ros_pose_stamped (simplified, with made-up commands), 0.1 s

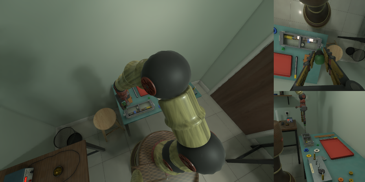R 424 225 966, -1 0 -100, -43 90 0, 31. Base. Camera 45 183 1741, 55 -8 -83, -15 -99 0
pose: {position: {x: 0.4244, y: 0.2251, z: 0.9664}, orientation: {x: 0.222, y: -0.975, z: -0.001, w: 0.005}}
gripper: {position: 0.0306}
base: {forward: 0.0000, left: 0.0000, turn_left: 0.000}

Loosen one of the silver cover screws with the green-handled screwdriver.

pose: {position: {x: 0.4274, y: 0.2213, z: 0.9637}, orientation: {x: 0.474, y: -0.881, z: -0.001, w: 0.005}}
gripper: {position: 0.0000}
base: {forward: -0.0001, left: 0.0000, turn_left: 0.000}
